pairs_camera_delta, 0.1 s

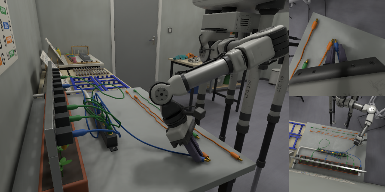R 161 180 563, 52 85 12, -44 38 -81, 13. Base. Camera 370, 3 -94 -33

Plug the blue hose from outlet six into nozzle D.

position x=-11 y=-35 z=-11 rotation rx=-0.1 ry=+1.9 rz=+0.7 grip=-12 | base forward=+0 left=+0 turn_left=+0.0
